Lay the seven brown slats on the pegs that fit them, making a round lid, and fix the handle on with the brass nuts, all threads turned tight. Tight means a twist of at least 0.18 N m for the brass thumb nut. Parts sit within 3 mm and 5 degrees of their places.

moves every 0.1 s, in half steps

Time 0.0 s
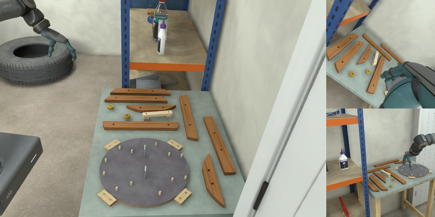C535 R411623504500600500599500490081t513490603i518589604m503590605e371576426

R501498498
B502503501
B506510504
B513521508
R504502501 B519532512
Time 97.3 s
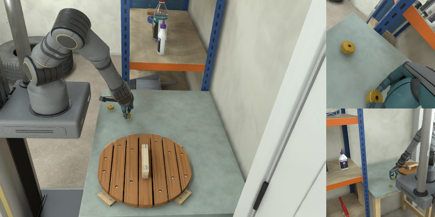C535 R476681493500600500524500597011t513522604i513554605m505537558e445569435

R532448419500432500500m500500497
R539448396500414500500
R542450379499406502500
R543452372498400503500m500500498
R545454368496398502500
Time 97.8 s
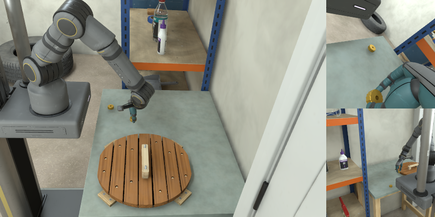C535 R484671472500600501466499594011t513522604i513554605m505537555e444565444

R547454370497396500500
R547456370499396502500m500501498
R547458372499396502500
R547464375499400502500
R544478383500406500500
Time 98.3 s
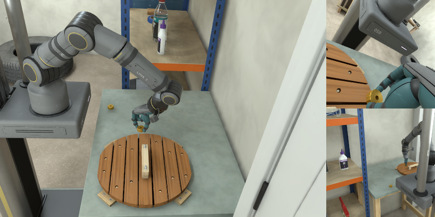C535 R492663449499600500416500555011t513522604i513554605m505538553e452573441

R538494401500420500500
R526514429500442500500
R517524458500464500500
hold
hold
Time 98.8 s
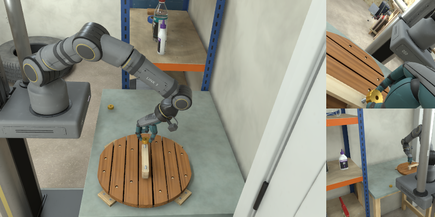C535 R498664435499600500402499519011t513522604i513554605m505538553e457579439

R501504498
hold
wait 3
R498500496
R496502495e496502489
R496504492
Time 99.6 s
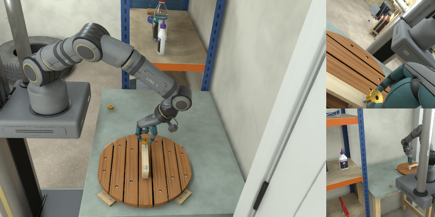C535 R498665435500600500402500518011t513522604i513554605m505538553e457580439

R496508495
R500510497
R500512500
R500512500
R500512500
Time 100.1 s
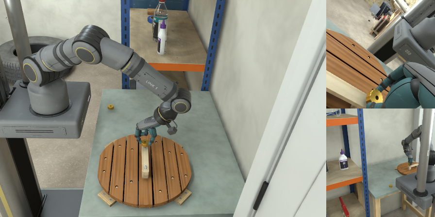C535 R497667434500600500402500518011t513522604i513554605m505538553e457581437

R500512500
R500512500
R500498500
hold
hold
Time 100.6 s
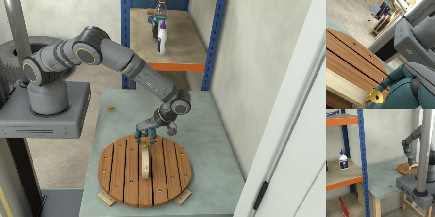C535 R497668434500600499402500518011t513522604i513554605m505538553e457581437

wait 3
R498500499500504500500
R498500499500512500500
R497500500500528500500t501518495i503484495
R499500502500548500500
R499500502500582500500
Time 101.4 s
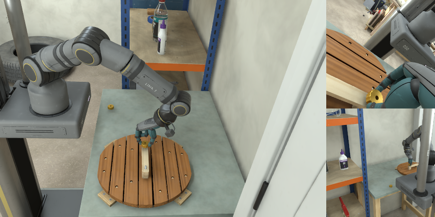C535 R497668434500600499405500530011t512522604i513554605m505538553e457581436

R498500503500614500500
R498500503500636500500
R498500503500646500500
R499500504500648500500
R500500503501648498500t504518495
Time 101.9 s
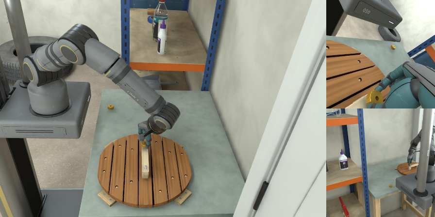C535 R497668434500600499461501592011t511521604i514553605m505538553e448577430

R500500503501648498500
R500498503501650498500
R500500503500650500500t505519494
R502498504500650500500
R503498502500648500500
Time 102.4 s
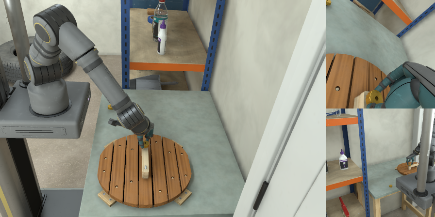C535 R498668435500600500559500581012t512521604i514553605m505538553e434565432

R503500502501644498500
R500500500500616500500
R497500500499584502500i501487495
R498500503500556503500e479492504
R496502505500544503500
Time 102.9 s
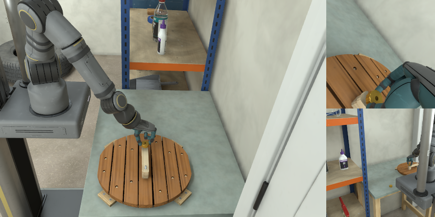C535 R498668435500600500598500518012t512521604i513553605m505538553e426559435

R498502503500542503500
R500500503499542502500
R502500501498542499500
R502498501498540499500
R502500501498538499500
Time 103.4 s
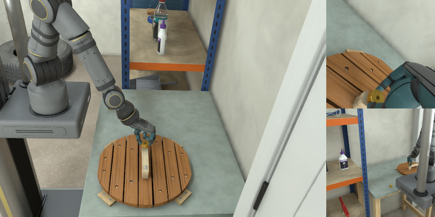C535 R498668435500600501599500489011t512523604i512555605m505538553e430556447

R502500501499538502500t505517495i503483494
R502502501499538502500
R502502501499538502500
R500502503499536502500
R502500501497536500500
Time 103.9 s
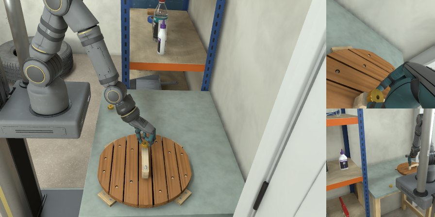C535 R498668435499600501593501463011t513523604i513555605m505538553e435556460

R502500501497540500500
R502500501497554500500
R503500500497570500500
R503498500498584499500
R504498498498602499500
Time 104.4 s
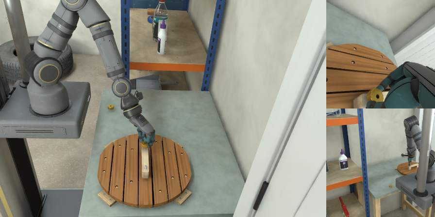C535 R498668434499600501576501435010t514524604i513556605m505538553e439561483

R504498498497622500500
R504500498497636500500
R502500497497646500500
R501500498497648500500
R500500497497648500500t502516495
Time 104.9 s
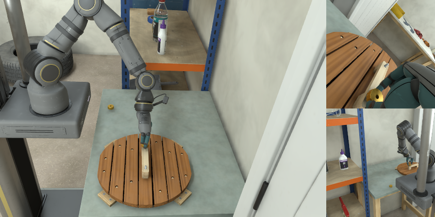C535 R498668434500600501500501400010t514523604i513555605m505538553e447568488

R500500497497648500500
R500500497499648502500
R498500496499650502500
R498500496502650501500t500516495
R497500498500650500500
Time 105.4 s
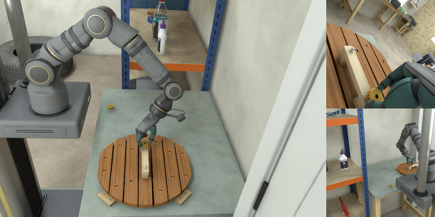C535 R498668434500600500415500448011t516523604i513555605m505538553e459574462

R497500498500650500500
R497500498500650500500
R497498498502646501500
R498498499502612501500
R500498497502568501500
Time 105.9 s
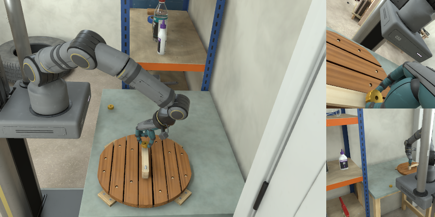C535 R497668434500600500414500551012t514521604i513553605m505538553e454583430

hold
hold
hold
hold
R500500500500498500500t501511497i501491497e496506489
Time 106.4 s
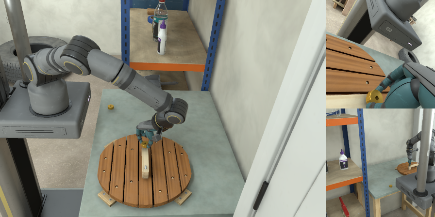C535 R497668434500600500421500562011t513522604i513554605m505538553e452584427

R500500500500490500500t500502500i500498500e497508490
R500500500500472500500t500499500i500501500e505510496
R500502500500448500500t500498500i500501500
R503502500500412500500t500498500i500502500
R504502501500382500500t500498500i500502500
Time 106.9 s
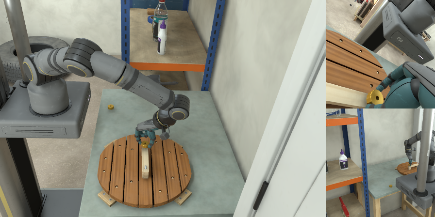C535 R497669434500600500409500542015t513519604i513556605m505538553e453586427

R504500501500360500500t500497500i500504500
R503500502498352499500
R502498501498348499500m500500501
R502498501500348500500i500502500m500499504
R502498501500348500500t500501500m500500505
